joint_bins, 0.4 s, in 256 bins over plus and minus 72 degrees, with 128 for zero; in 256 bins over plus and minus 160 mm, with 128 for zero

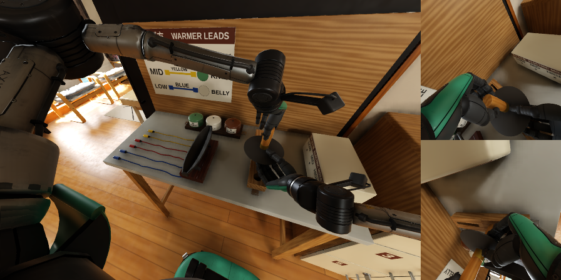R joints 95 50 -116 132 10 -47 -103, 471 -16 92, 76 64 3, 9 -6 -99, 11, tips 15 27 124, 21 53 126, 4 53 124, -12 49 121, -28 50 110. L joints 125 31 -111 114 72 -62 76, 492 4 176, 1 1 -100, -97 24 -1, 21, tips 16 -29 124, 21 -66 125, 4 -63 125, -12 -60 121, -28 -62 110. Torso joints 232. Base. Camera 139 33 466, 64 30 -70, 38 -92 -5

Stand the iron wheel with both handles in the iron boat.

128 128 128 128 128 128 128 0 128 128 128 128 128 128 128 128 128 128 128 128 128 128 128 113 140 139 115 170 149 21 16 128 128 128 128 128 128 128 128 128 128 128 128 128 128 128 128 128 128 128
